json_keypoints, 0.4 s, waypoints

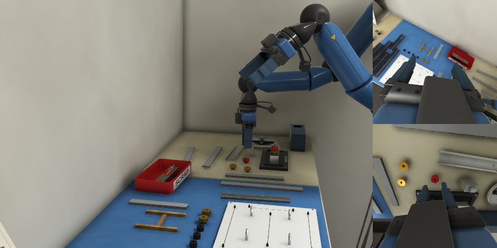R 562 -22 74, -1 0 -100, 33 -94 0, 34. L 480 409 371, 68 33 -66, 44 -90 0, 94. Base. Camera 266 1574 497, 31 -93 -21, -95 -32 0
{"right": {"points": [562.4, -21.5, 194.2, 552.6, 3.5, 74.2, 570.4, -47.1, 74.2]}, "left": {"points": [398.9, 369.3, 450.5, 504.7, 357.6, 371.2, 455.1, 459.8, 371.3]}, "base": [0.0, 0.0, 0.000]}

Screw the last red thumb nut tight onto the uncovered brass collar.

{"right": {"points": [563.8, -22.3, 138.6, 553.7, 2.8, 18.6, 573.8, -47.0, 18.5]}, "left": {"points": [399.0, 369.3, 450.7, 504.9, 357.7, 371.4, 455.2, 459.9, 371.5]}, "base": [0.0, 0.1, 0.000]}
